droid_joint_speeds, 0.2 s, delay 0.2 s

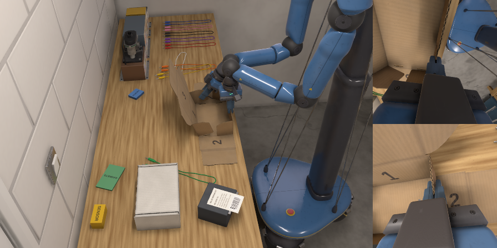R joints -17 -4 101 -11 -61 20, 526 -120 913, 60 0 -80, 0 -100 0, 7. L joints -29 6 101 1 -108 -61, 413 25 935, -2 0 -100, -100 1 2, 2. Torso joints 795. Base. Camera 650 1352 2056, -2 -75 -67, -100 7 -5

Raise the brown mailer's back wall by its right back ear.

[-0.09, -0.24, 0.04, -0.27, 0.47, 0.29, 0.95, 0.00, 0.00, 0.00, 0.00, 0.00, 0.00, 1.00, 0.000, 0.000, 0.000, 0.00]
